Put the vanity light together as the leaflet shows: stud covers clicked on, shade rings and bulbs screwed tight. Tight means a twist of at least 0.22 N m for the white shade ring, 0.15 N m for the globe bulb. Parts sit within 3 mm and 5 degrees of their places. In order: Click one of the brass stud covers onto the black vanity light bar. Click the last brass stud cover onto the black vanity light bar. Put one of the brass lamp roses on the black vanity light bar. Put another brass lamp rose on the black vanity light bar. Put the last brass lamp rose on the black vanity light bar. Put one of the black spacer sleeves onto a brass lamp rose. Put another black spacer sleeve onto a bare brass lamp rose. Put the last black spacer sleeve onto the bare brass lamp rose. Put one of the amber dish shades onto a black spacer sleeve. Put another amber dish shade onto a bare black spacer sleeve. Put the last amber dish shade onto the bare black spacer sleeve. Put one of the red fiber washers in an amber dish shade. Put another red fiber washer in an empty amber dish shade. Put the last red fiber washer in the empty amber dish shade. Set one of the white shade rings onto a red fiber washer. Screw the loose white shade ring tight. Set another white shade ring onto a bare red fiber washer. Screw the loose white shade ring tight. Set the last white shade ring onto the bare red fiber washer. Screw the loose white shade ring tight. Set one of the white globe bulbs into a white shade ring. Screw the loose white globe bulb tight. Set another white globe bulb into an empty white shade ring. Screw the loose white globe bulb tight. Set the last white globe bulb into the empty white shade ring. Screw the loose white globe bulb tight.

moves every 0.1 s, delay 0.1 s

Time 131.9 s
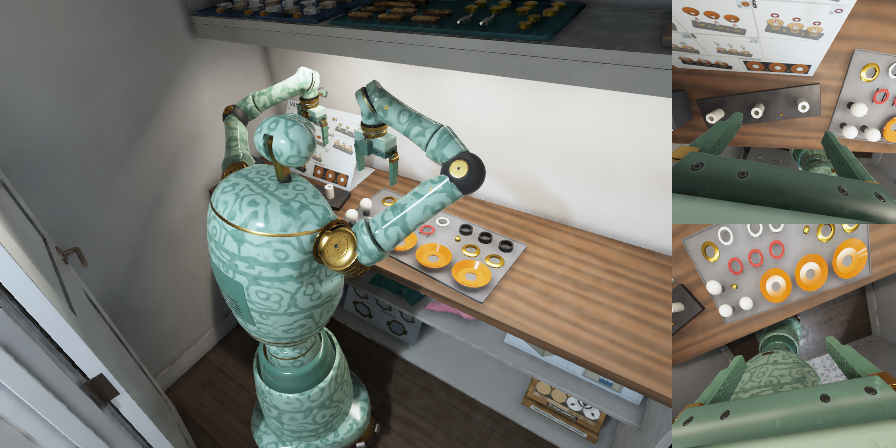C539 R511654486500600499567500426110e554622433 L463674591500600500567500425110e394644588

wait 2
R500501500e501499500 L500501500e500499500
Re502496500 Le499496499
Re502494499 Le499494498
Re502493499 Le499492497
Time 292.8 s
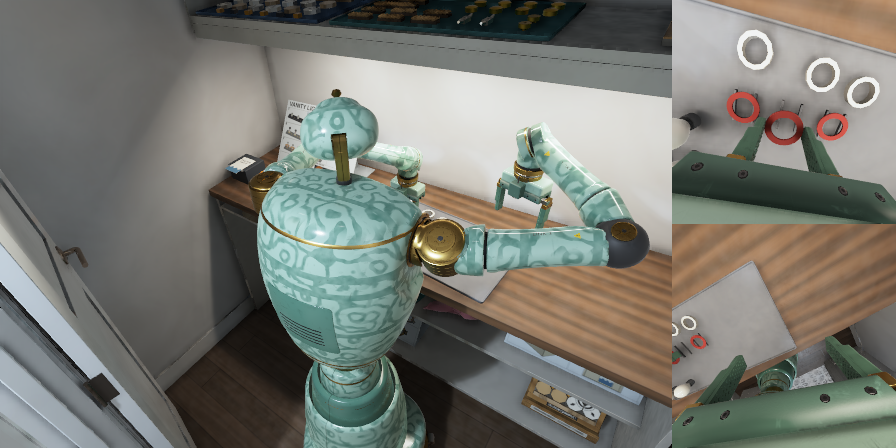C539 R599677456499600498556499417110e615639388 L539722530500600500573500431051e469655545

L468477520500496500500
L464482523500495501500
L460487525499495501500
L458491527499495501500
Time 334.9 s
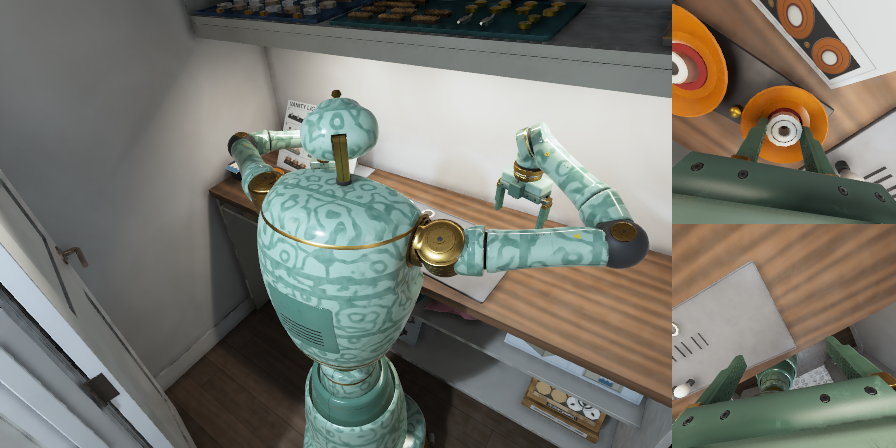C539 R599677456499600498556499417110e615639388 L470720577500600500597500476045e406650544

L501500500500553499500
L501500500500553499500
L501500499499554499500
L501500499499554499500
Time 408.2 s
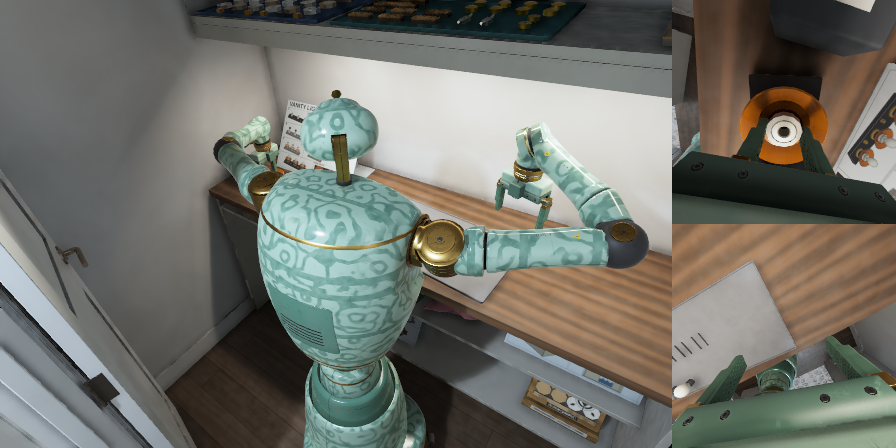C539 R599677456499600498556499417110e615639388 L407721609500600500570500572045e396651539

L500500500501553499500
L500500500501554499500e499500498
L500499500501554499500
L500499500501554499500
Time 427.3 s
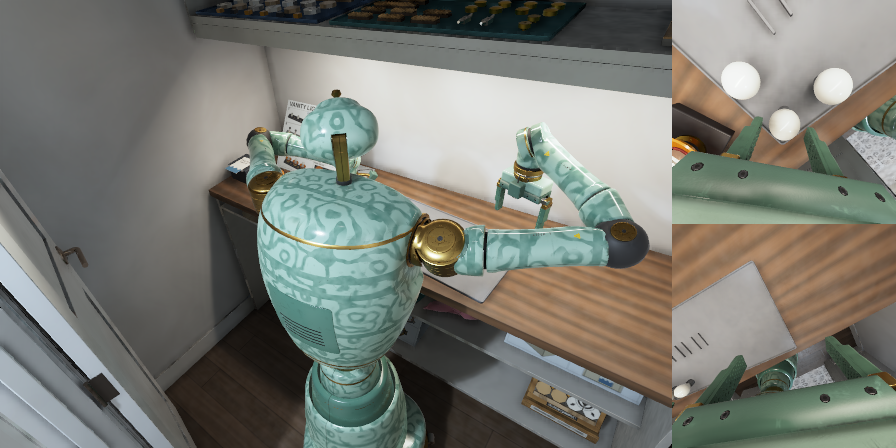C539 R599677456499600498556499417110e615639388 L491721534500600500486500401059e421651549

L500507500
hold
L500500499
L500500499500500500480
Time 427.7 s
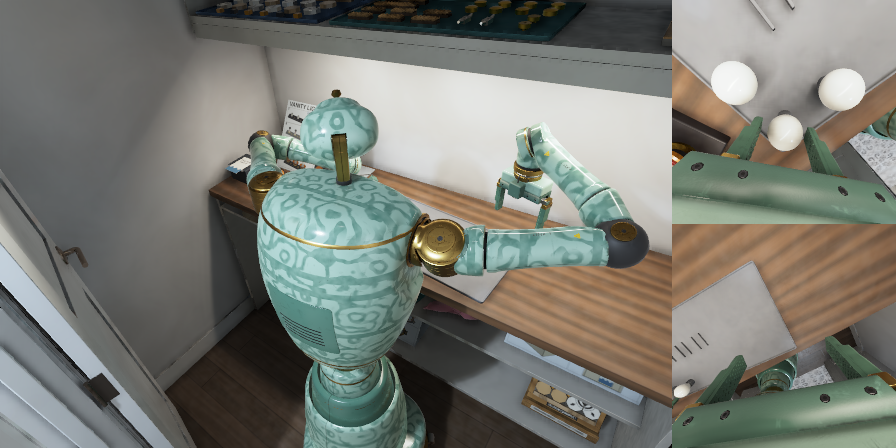C539 R599677456499600498556499417110e615639388 L491725534500600500486500401059e421653549

hold
hold
hold
hold
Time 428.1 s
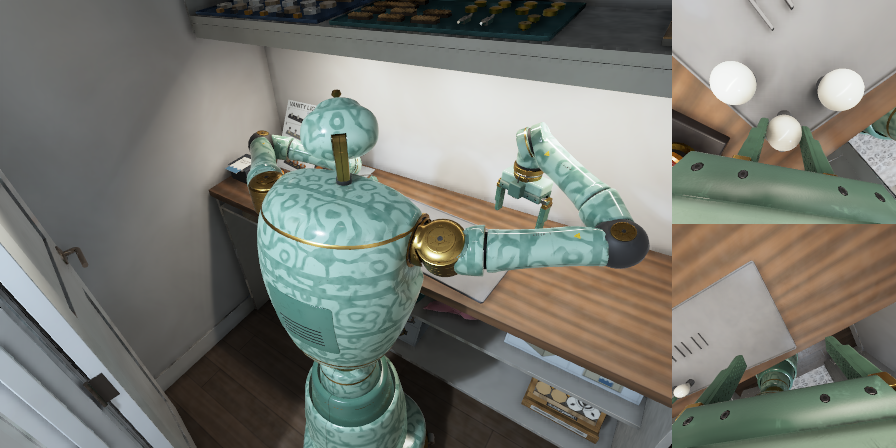C539 R599677456499600498556499417110e615639388 L491725534500600500486500401043e422653549

L499499500500500500494
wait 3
L500494500
L500487500
L498476501500497500500
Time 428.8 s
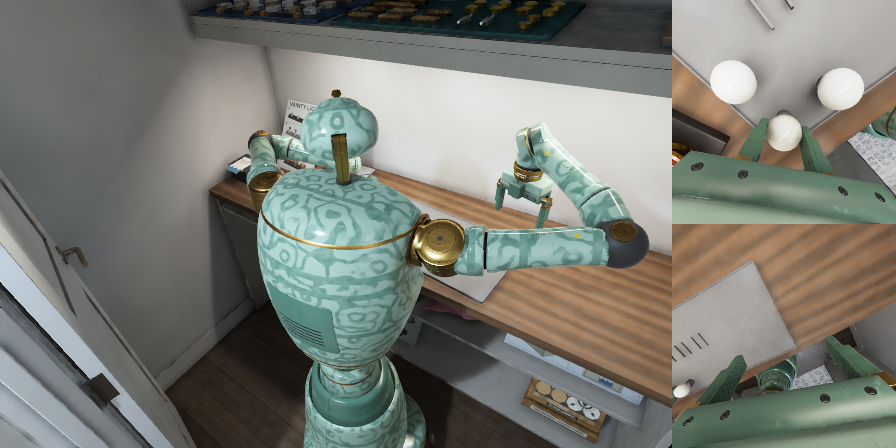C539 R599677456499600498556499417110e615639388 L491724534500600500486500401043e421653549

L496468503500493500500
L490465510500490500500
L484468517500488500500
L478474525499485500500
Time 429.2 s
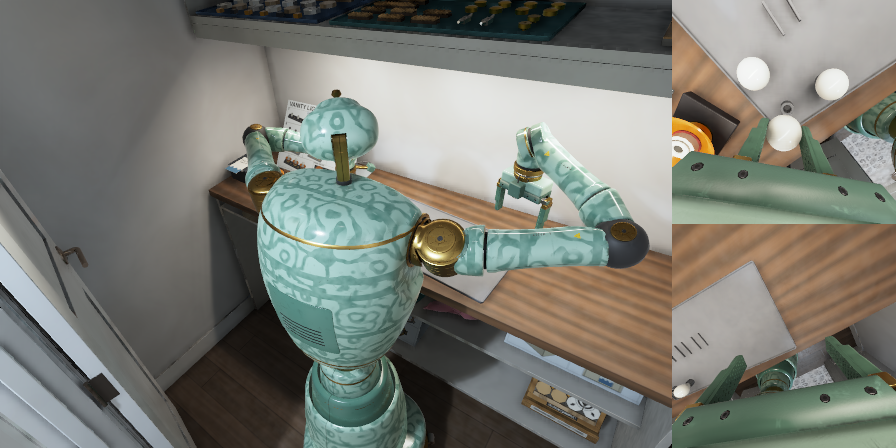C539 R599677456499600498556499417110e615639388 L489712536500600500494500400043e417646548

L473480530499484500500
L470486533500483500500
L469490534500482501500
L470494535500482501500
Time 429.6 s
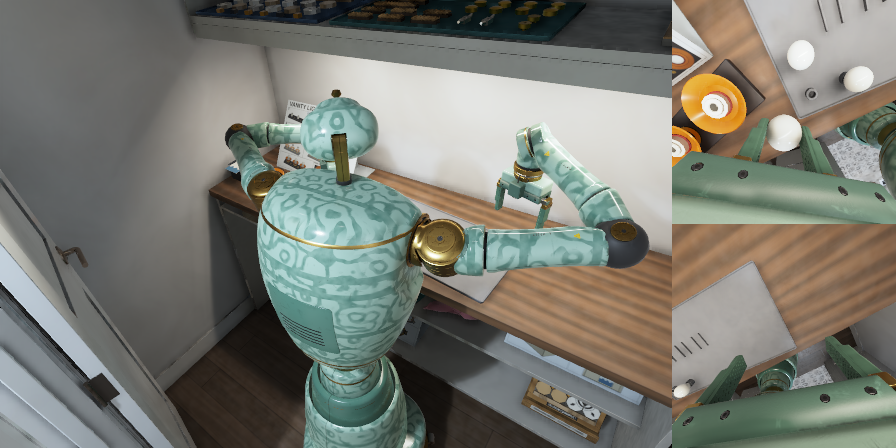C539 R599677456499600498556499417110e615639388 L478703549501600500518499402043e405643543

L470496535501482500500
L470498535501482500500
L469499535500482500500
L469500536500482501500
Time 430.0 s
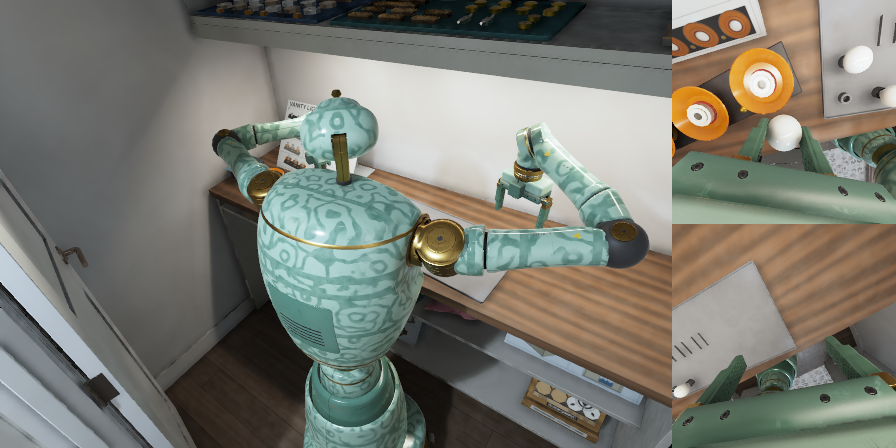C539 R599677456499600498556499417110e615639388 L465701564501600500543499410043e396644538

L468500536501482501500
L467500538501481500500
L467501538501482500500
L469503536500485500500
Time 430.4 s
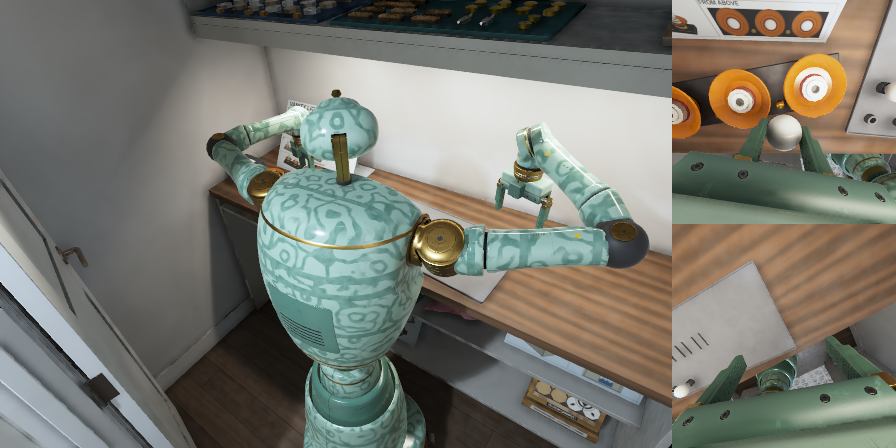C539 R599677456499600498556499417110e615639388 L450701580501600499566499425043e392646536

L473506531501487501500
L482509520501491501500
L492511510501495501500
L498508503
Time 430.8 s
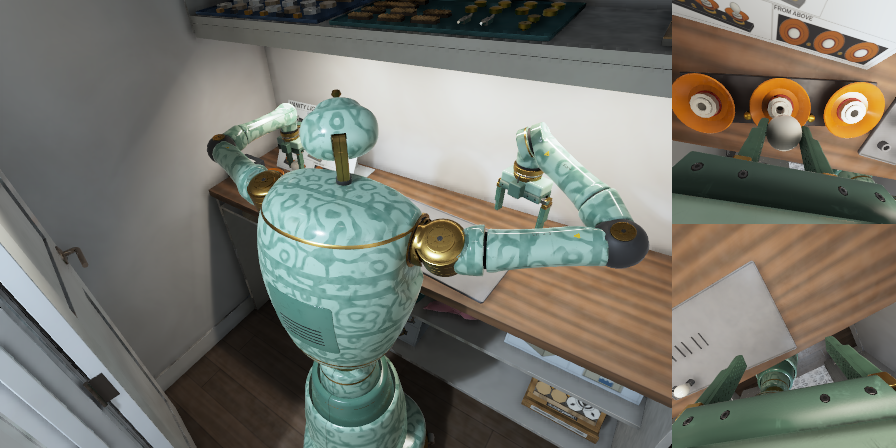C539 R599677456499600498556499417110e615639388 L439704592500600499579499439043e392647536

L500504500
L500501500
hold
hold
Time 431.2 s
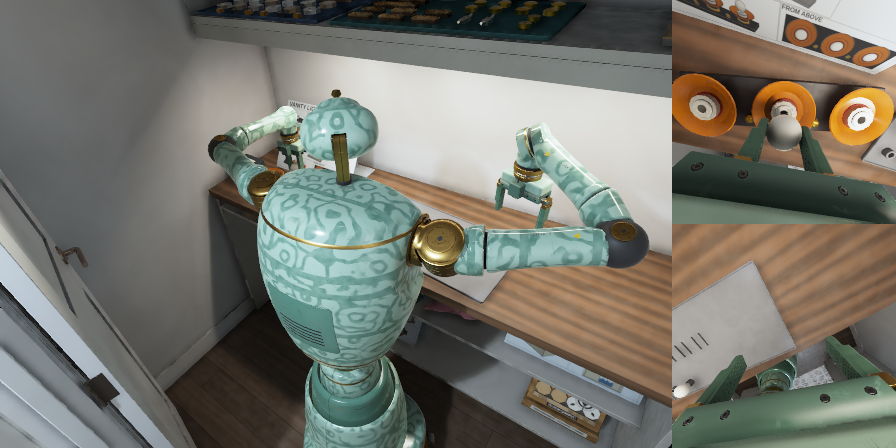C539 R599677456499600498556499417110e615639388 L438707593500600500580500441043e393648536

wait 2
L500503499
L500507500
L500509500
L500509499e499499499
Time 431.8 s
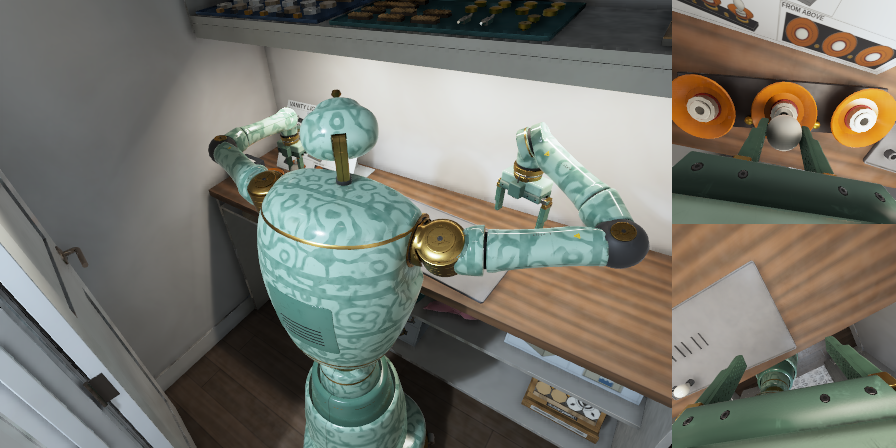C539 R599677456499600498556499417110e615639388 L438708593500600500580500440043e393648537

L500507499
L500504500
L500502500
hold
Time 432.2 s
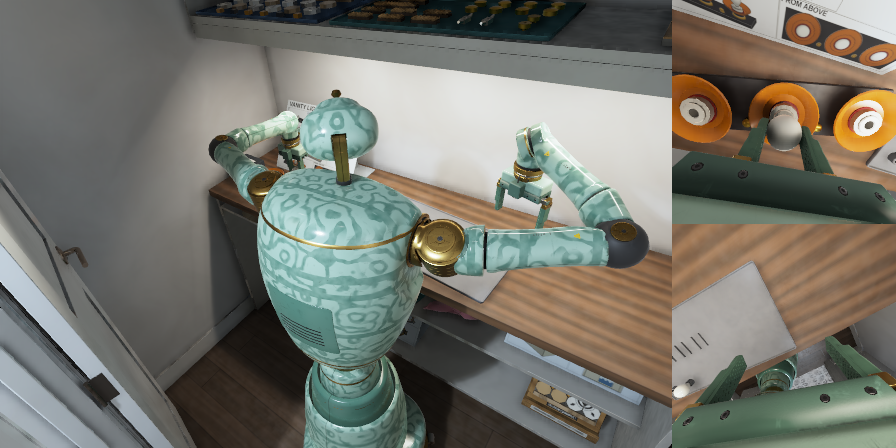C539 R599677456499600498556499417110e615639388 L439711593500600500580500440043e393648537

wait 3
L500501500500522499500
L500501500500544499500
L500501500500553499500
L500501500500554499500
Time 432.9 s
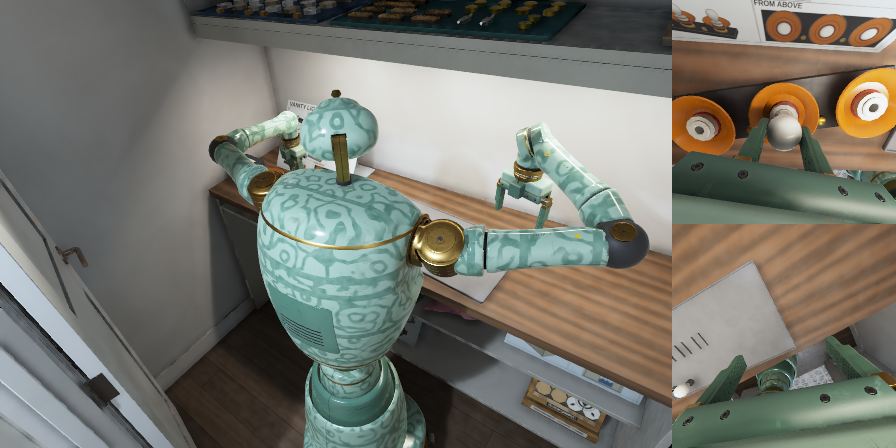C539 R599677456499600498556499417110e615639388 L439711593500600500558500419043e393649537

L500501500500555499500
L500501500500555499500e499500499
L500501500500554499500
L500501500500554499500
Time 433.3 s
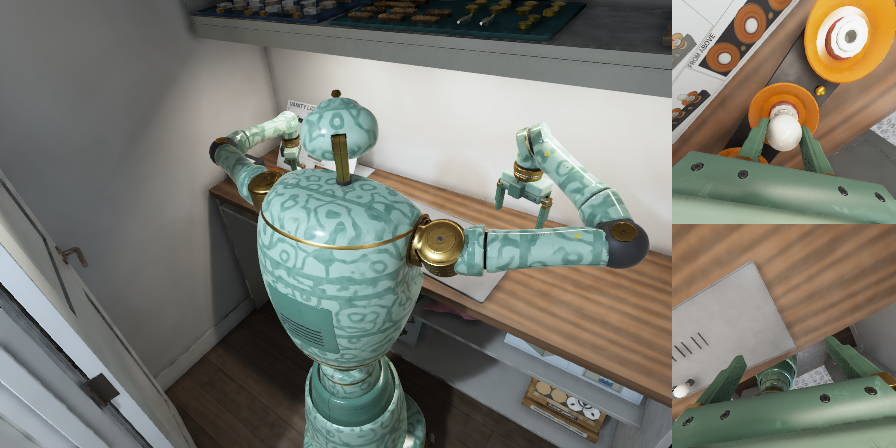C539 R599677456499600498556499417110e615639388 L439711593500600500482500402043e393650537

L500500500501554499500
L500500500501555499500
L500500500501554499500
L500500500501554499500
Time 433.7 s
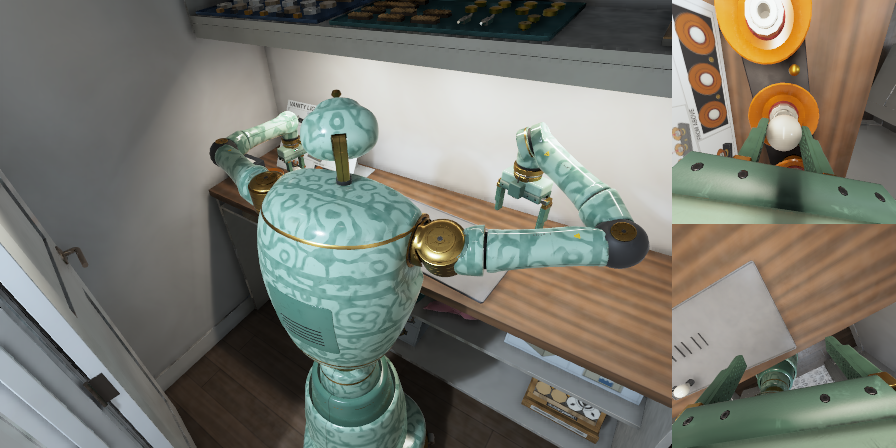C539 R599677456499600498556499417110e615639388 L439711593499600500423499436043e393651537

L500500501501554498500
L500500501500554498500e498500498
L500500501500554498500
L500500501500554498500
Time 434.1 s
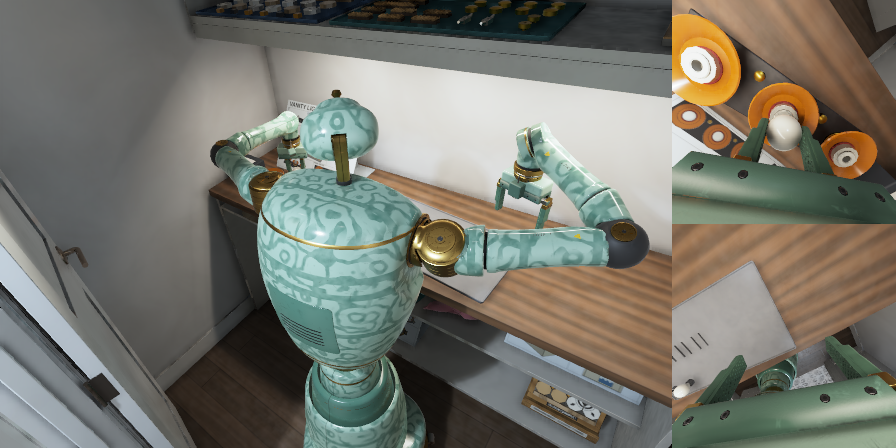C539 R599677456499600498556499417110e615639388 L438712593499600500402499521043e393652537

L500500500500554498500
L500500500500550498511
L500500500499531498500
hold
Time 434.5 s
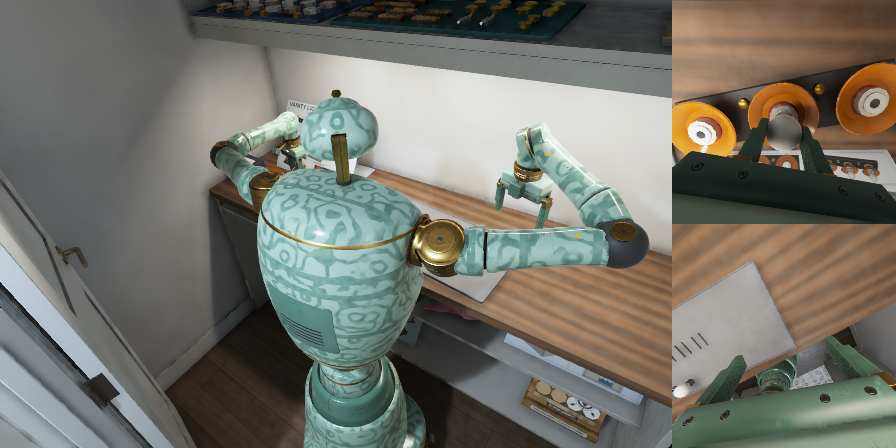C539 R599677456499600498556499417110e615639388 L438712593499600501445499584048e393653536

L500499500500502499500
L500499500500497500500
L500499499500477500500
L500499499500457500500e499495500
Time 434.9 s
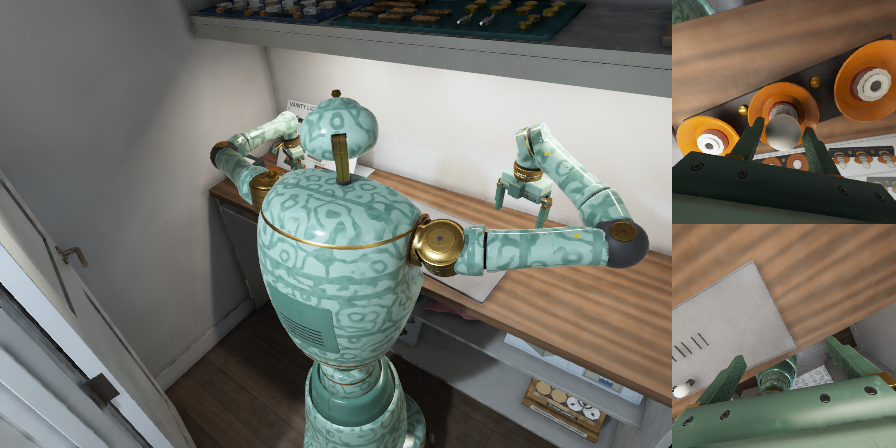C539 R599677456499600498556499417110e615639388 L438712593500600500453500588054e393654537

L499499499500448500500
L499499499499446500500
L500500499499446500500
L500500499500446501500
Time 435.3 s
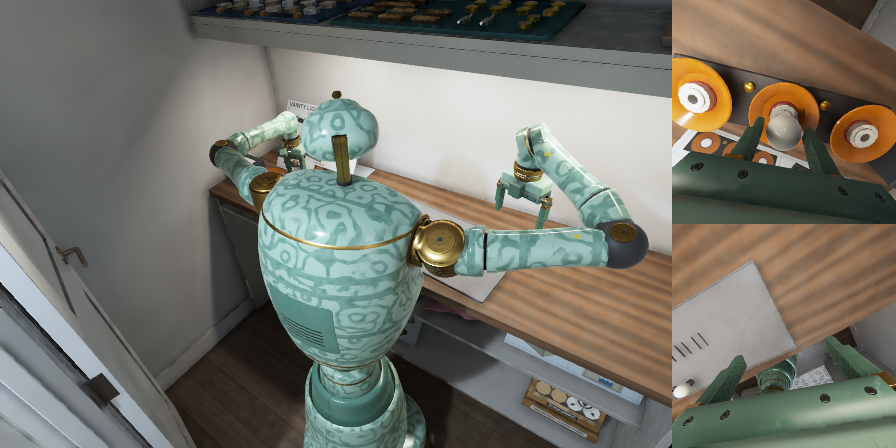C539 R599677456499600498556499417110e615639388 L438711593500600500407500537054e392652536

L500500500500447501500
L500500500499446500500
L500500500499446500500e500495499
L500499499500446501500
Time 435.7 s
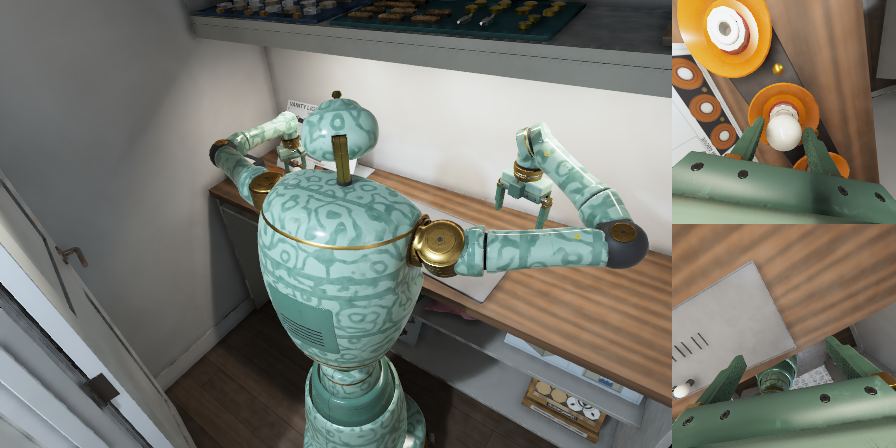C539 R599677456499600498556499417110e615639388 L439712593500600500409500459054e393652536

L500499499500447501500
L500500499499446500500
L500500500499446500500
L499499500500446501500
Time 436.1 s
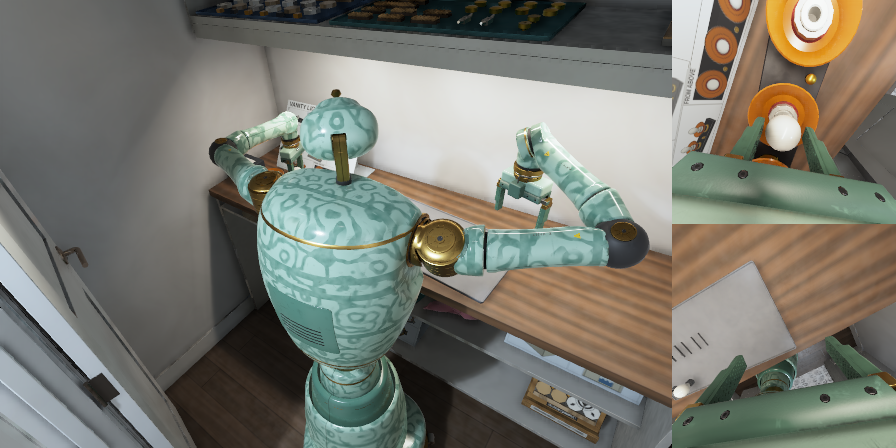C539 R599677456499600498556499417110e615639388 L439712593500600500466500406054e393650536

L500499500500447501500
L500500499499447500500e499495499
L500500499499446500500
L500499500500446500500
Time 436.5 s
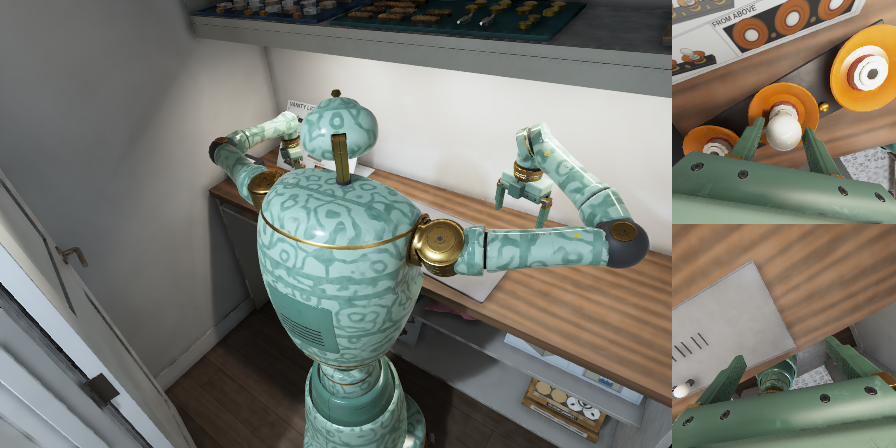C539 R599677456499600498556499417110e615639388 L439712593500600500543500410054e393649537

L500499500500446501500
L499500499499446500500
L500500499499446500500
L500500500499446500500e501495501
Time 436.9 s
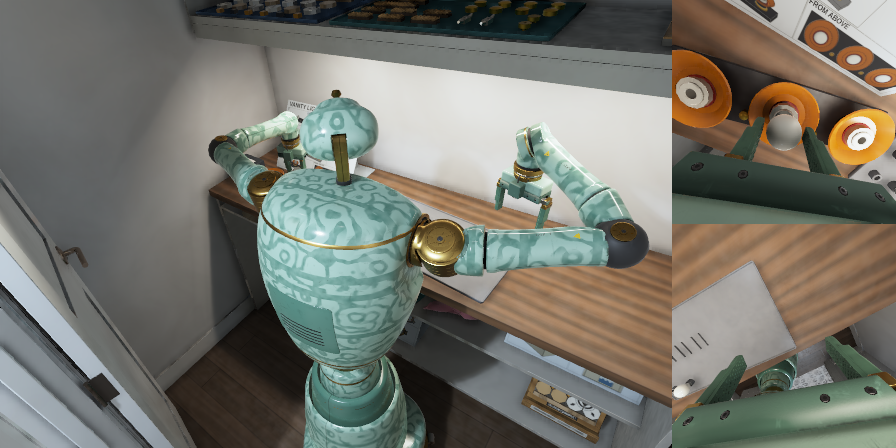C539 R599677456499600498556499417110e615639388 L439712593500600500595500468054e393648536

L500499500500447501500
L500499500500446501500
L500500499500446500500
L499500499500450500500
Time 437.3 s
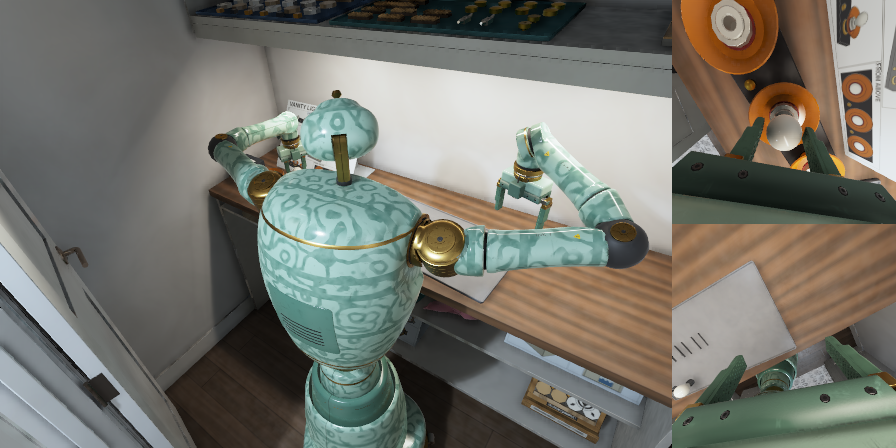C539 R599677456499600498556499417110e615639388 L439712593500600500589500546054e393647537

L499499500499469500500
L500499500500488500500
L500499500500498500500
L500500499500501500484
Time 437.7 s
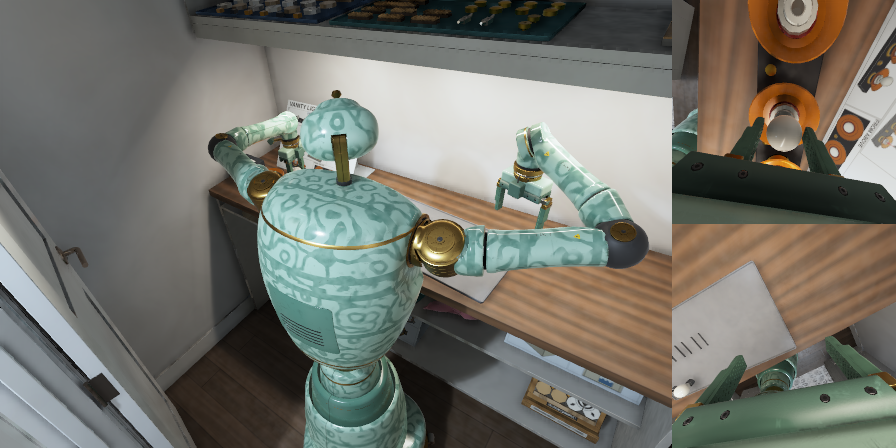C539 R599677456499600498556499417110e615639388 L439712593500600500557500582054e393646537

hold
hold
L499500499500500500500
L499500499500504500494
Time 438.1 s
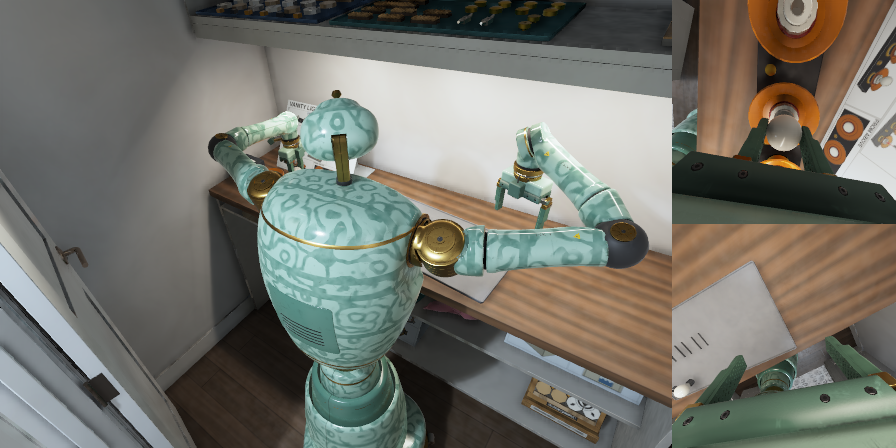C539 R599677456499600498556499417110e615639388 L439712593500600500557500582043e393646537

L500500499500522500500
L500500499500542500500e500499500
L500500499500552499500
L500500499501554499500
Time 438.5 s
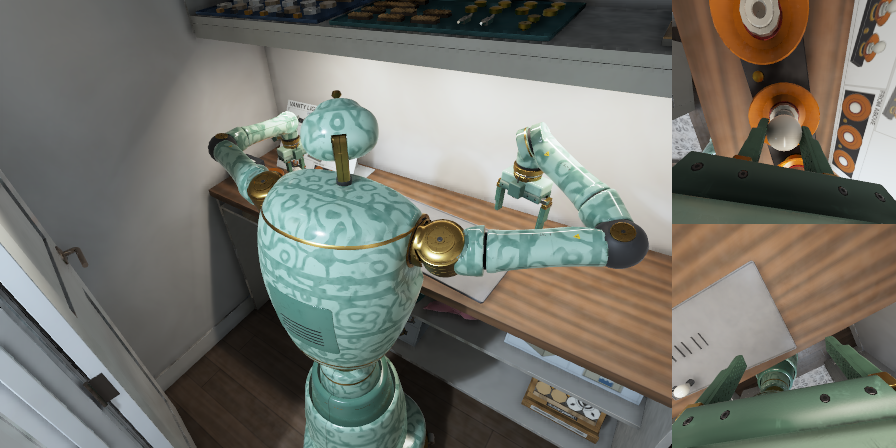C539 R599677456499600498556499417110e615639388 L439712593500600500585500552043e393646537

L500500499501554499500
L500500499500554499500
L500500499500554498500
L500500499500554498500
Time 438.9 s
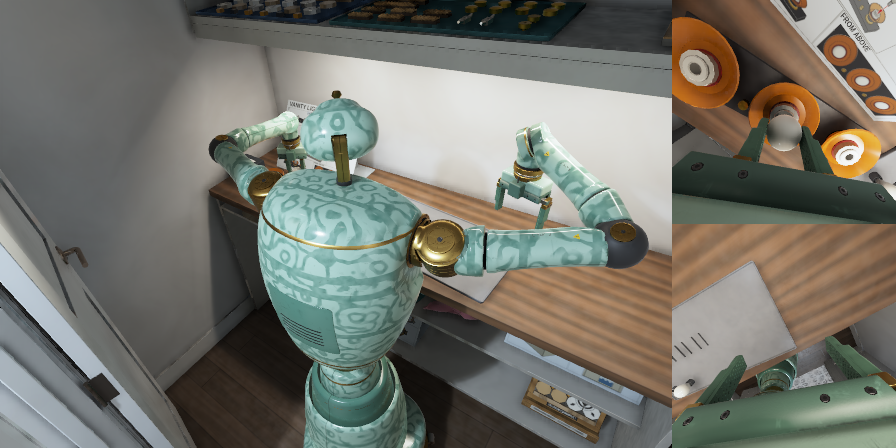C539 R599677456499600498556499417110e615639388 L438712593499600500597501475043e393648537

L500500499500554498500e499500499
L500500499500554498500
L500500499500554499500
L500500499499553499500
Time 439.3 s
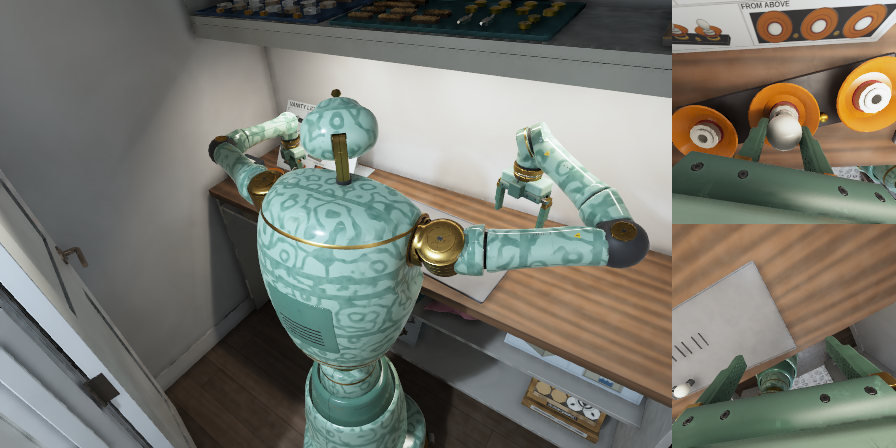C539 R599677456499600498556499417110e615639388 L439712593500600501549501413043e393649536

L500500499499553499500
L500500499500554499500
L500500499500555500500
L500500499500554500500
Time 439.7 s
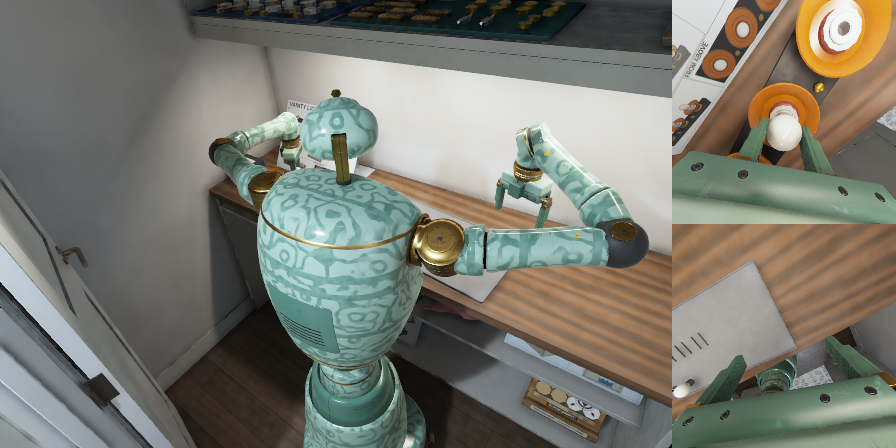C539 R599677456499600498556499417110e615639388 L439712593500600501472501404043e393650536

L500500499500554499500e499499499
L499499499500554499500
L500499499500554500500
L500499499501554499500
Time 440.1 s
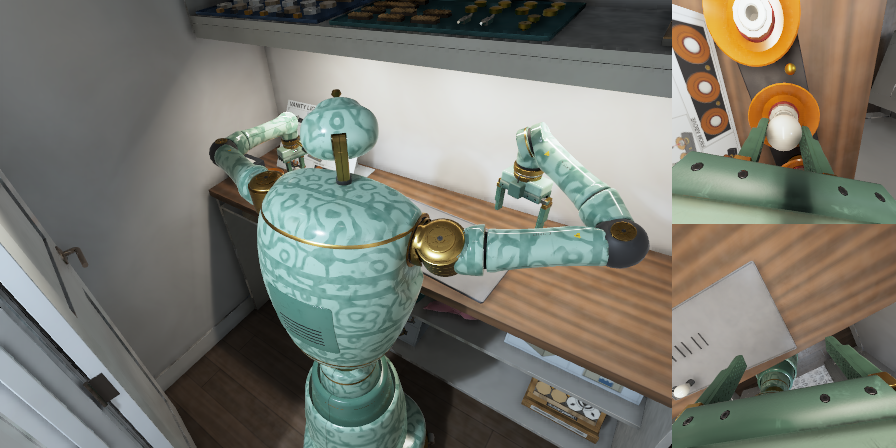C539 R599677456499600498556499417110e615639388 L439712593500600500412500453043e393651537

L500499499501554499500
L500499499500554499500
L500499499500554499500
L500499499500554499500
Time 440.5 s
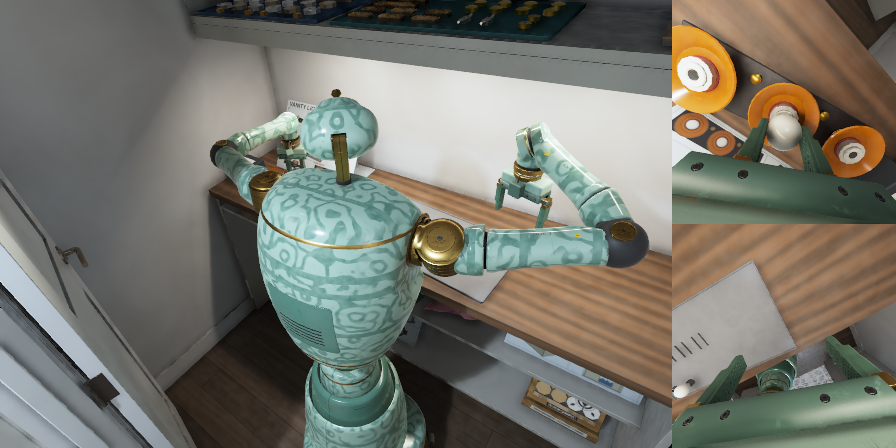C539 R599677456499600498556499417110e615639388 L439712593499600500402499521043e393652537

L500499499500553499500e499499500
L500499499500550498500
L500499499500532499500
hold
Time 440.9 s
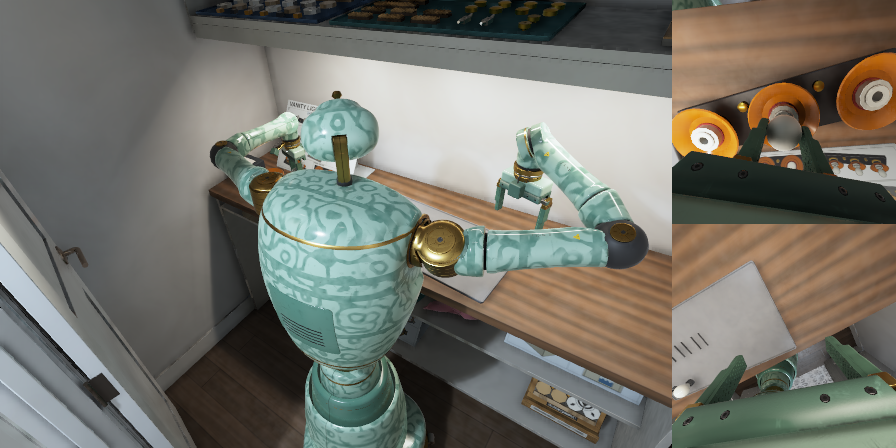C539 R599677456499600498556499417110e615639388 L439712593499600501451499587043e393653537

hold
hold
L499499499499500499511
hold
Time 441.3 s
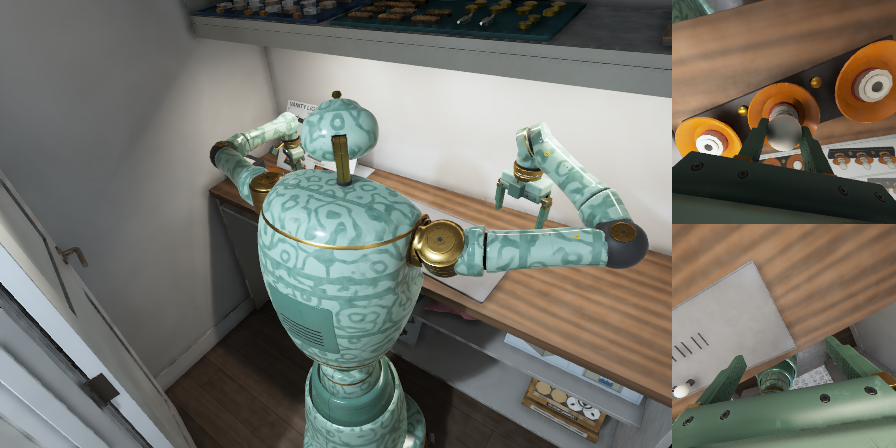C539 R599677456499600498556499417110e615639388 L439712593499600501454499589043e393653536

hold
L500500500
L500500500500488500500
L500499500500467500500
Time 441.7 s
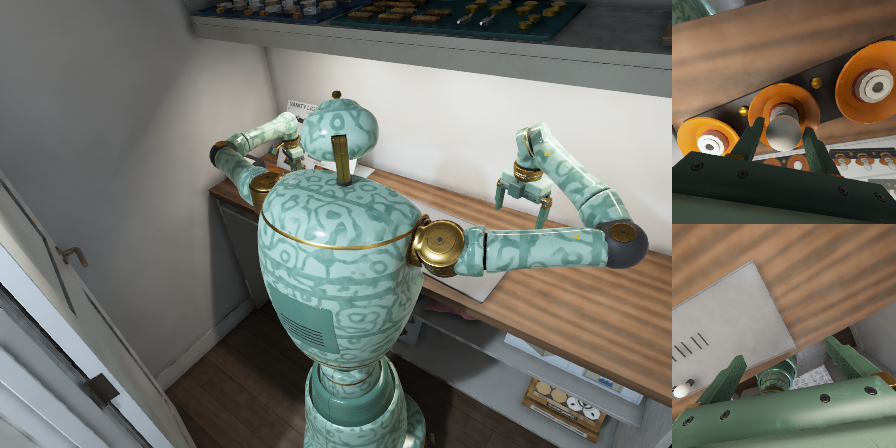C539 R599677456499600498556499417110e615639388 L438712593500600500453500588054e392653536

L500499500500452501500
L500500500500447501500
L500500500500446500500
L500500499499446500500
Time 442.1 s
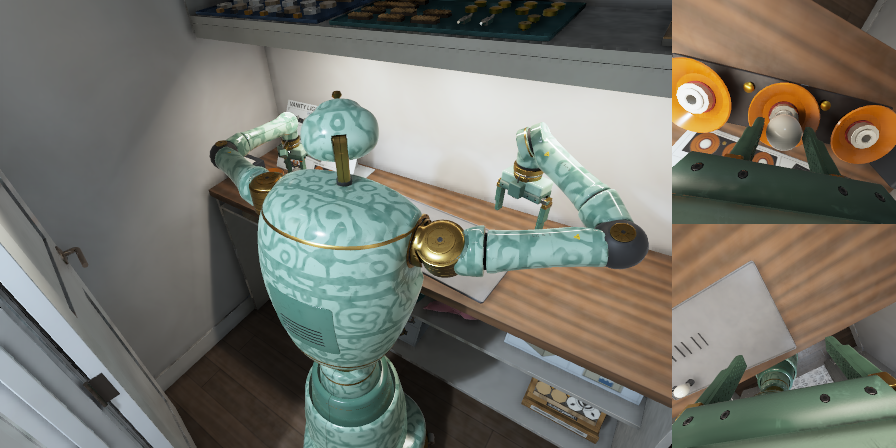C539 R599677456499600498556499417110e615639388 L439712593500600500407500537054e393653537

L499499499499446501500e500495499
L500499500500446501500
L500499500500446500500
L500501499499446500500
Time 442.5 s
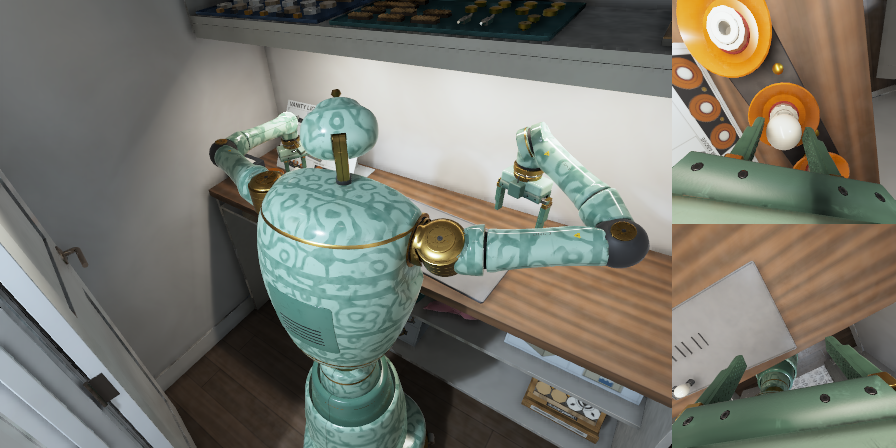C539 R599677456499600498556499417110e615638388 L439712593500600500409500459054e393651536

L500500500499446501500
L500499500500446501500
L500499499500446500500e500495501
L500499499500446500500
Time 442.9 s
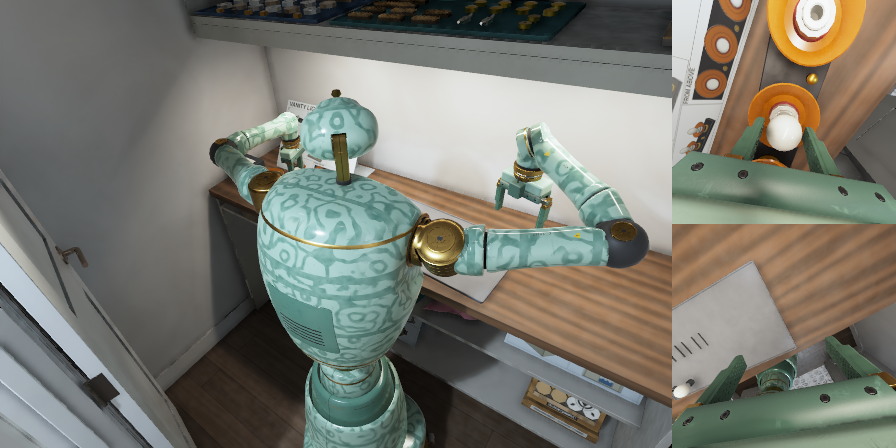C539 R599677456499600498556499417110e615639388 L439712593500600500466500406054e393651537

L500499500499446500500
L500500500499447500500
L499500499499446501500
L500499499499446501500
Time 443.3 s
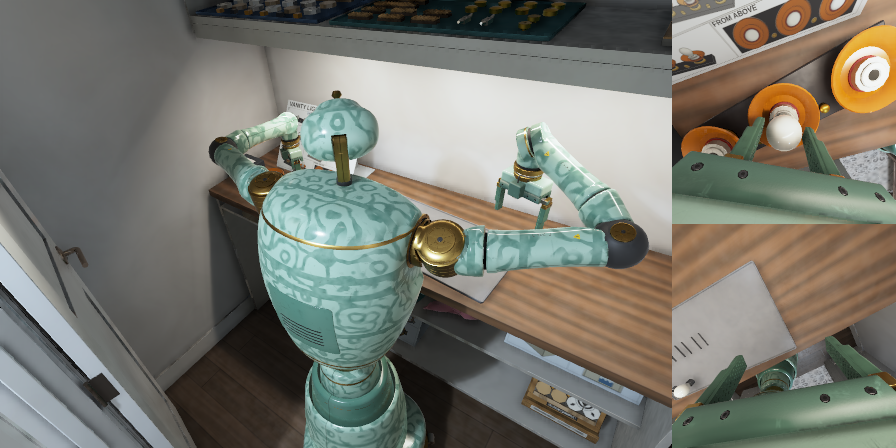C539 R599677456499600498556499417110e615639388 L438712593500600500543500410054e393649537

L500499500500446500500
L500500500500446500500e500495500
L500500499499447500500
L500499499499447500500
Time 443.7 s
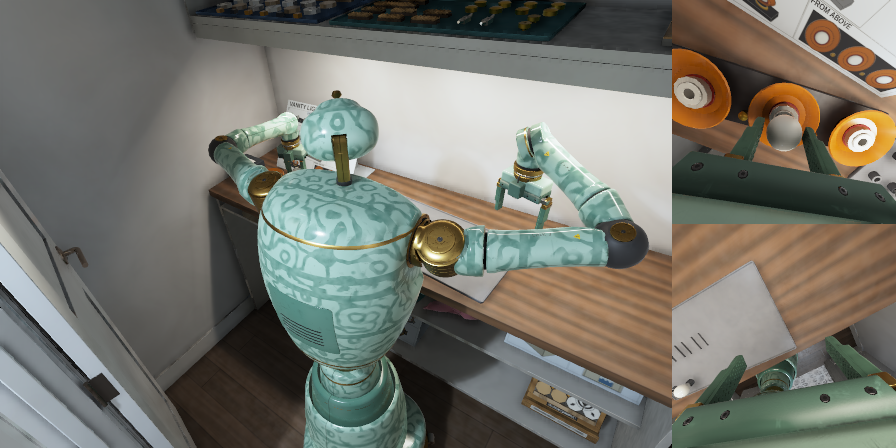C539 R599677456499600498556499417110e615639388 L439712593500600500595500469054e393648537

L500500500500446501500
L499500500500446501500
L500499500500446500500
L500499499499446500500e501494501
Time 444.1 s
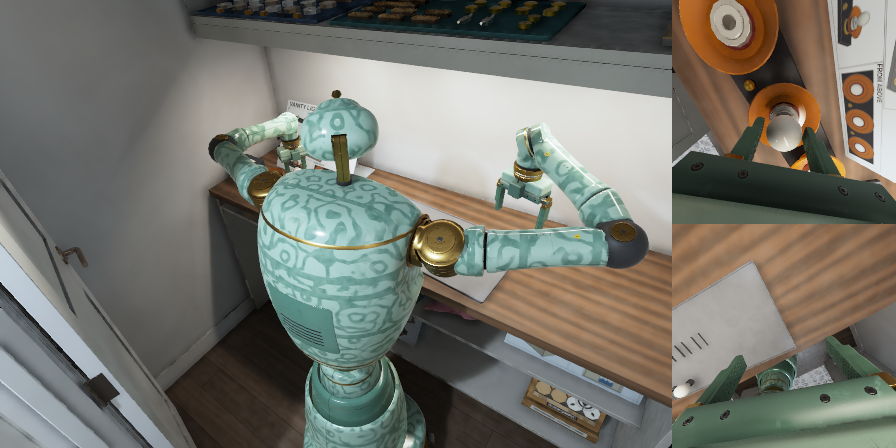C539 R599677456499600498556499417110e615639388 L438712593500600500589500546054e393647537

L500500499499458500500
L500499500500480500500
L499500500500495500500
hold
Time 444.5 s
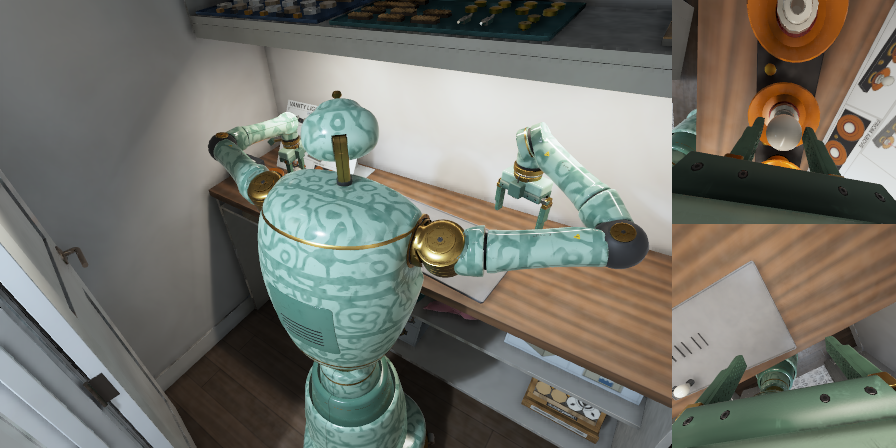C539 R599677456499600498556499417110e615639388 L439712593500600500557500582054e393646537

L500500499500500500485
hold
hold
hold
L500499499500512500494
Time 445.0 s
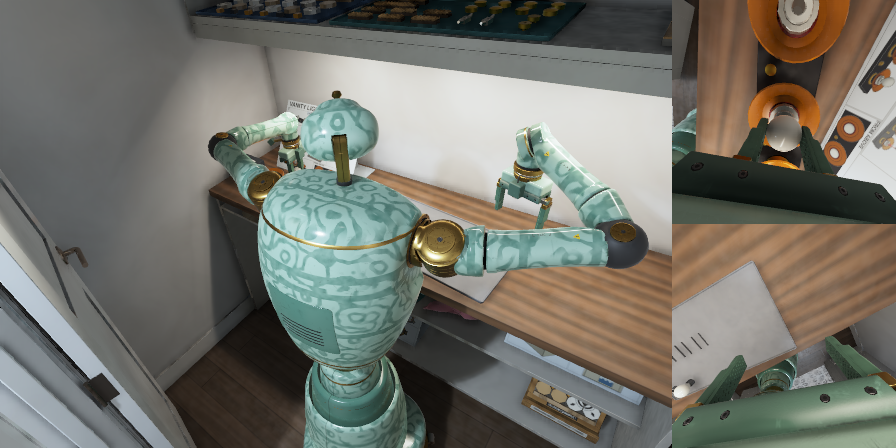C539 R599677456499600498556499417110e615639388 L439712593500600500557500582043e393646537

L500499499501534500500
L500499499501549499500
L500499499501553499500
L500499499501554499500
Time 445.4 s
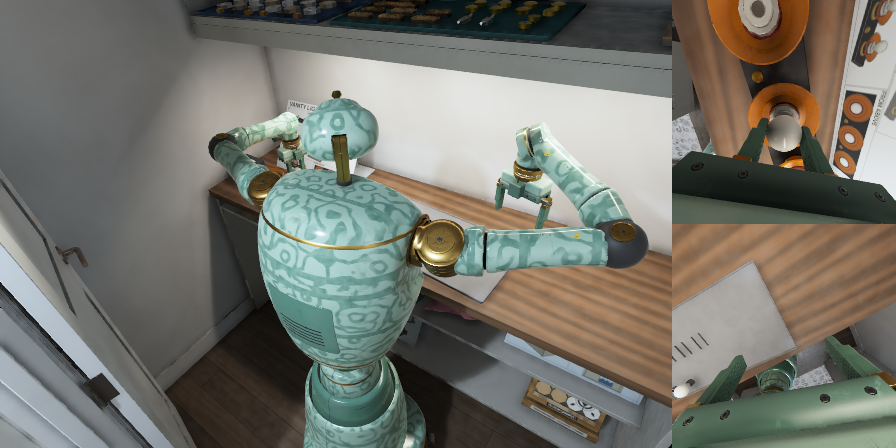C539 R599677456499600498556499417110e615639388 L438712593500600500585500552043e393647537

L500499499501555499500
L500499499500554498500
L500499499500554498500e499500499
L500499499500554498500
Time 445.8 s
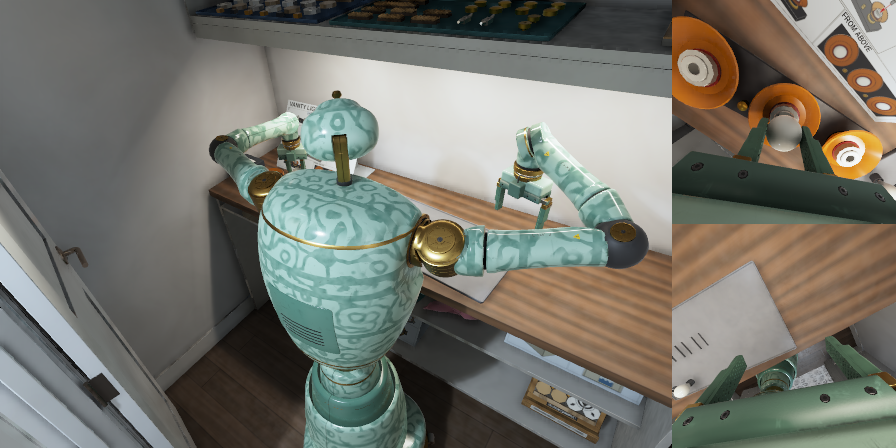C539 R599677456499600498556499417110e615639388 L439712593499600500597501475043e393649537

L500499499500554498500
L500499499500554498500
L500499499499554498500
L500499499499554499500
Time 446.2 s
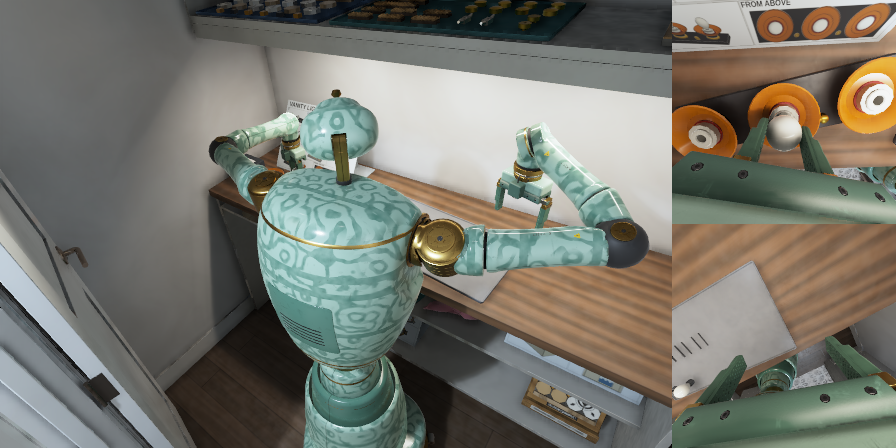C539 R599677456499600498556499417110e615639388 L439713593499600501558501419043e393649536

L499499499499554499500
L499499499499554499500e500500500
L499499499500554500500
L499499500500554500500
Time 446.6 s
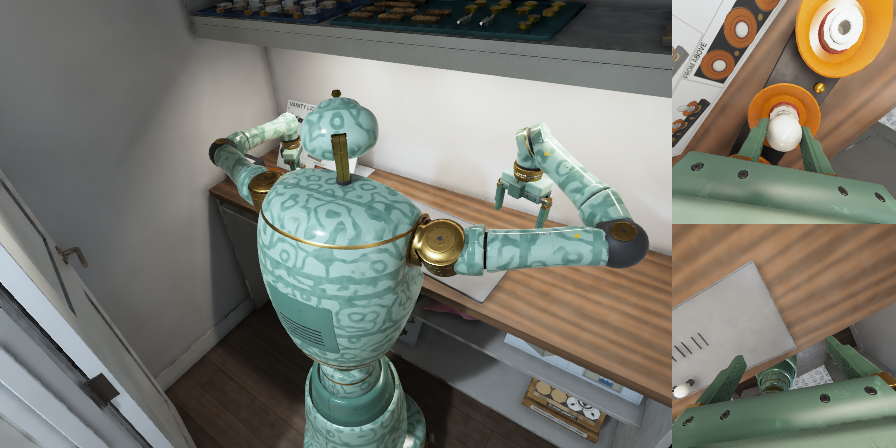C539 R599677456499600498556499417110e615639388 L439713593500600501472501404043e393650536

L499499500500554500500
L500499500500554500500
L500499500501554500500
L499499500501554499500
